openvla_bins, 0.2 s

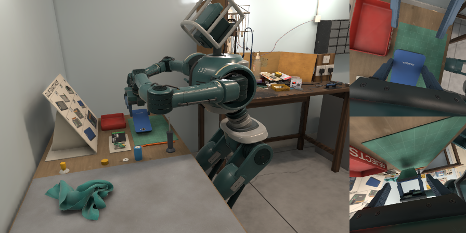R -188 -60 1367, 24 72 -65, 97 -12 22, 94. L -168 -18 1285, -7 75 66, 97 -11 22, 75. Base. Camera 480, -4 -94 -33

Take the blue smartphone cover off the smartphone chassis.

131 139 117 128 128 128 218 128 135 130 129 128 128 150 128 128 128
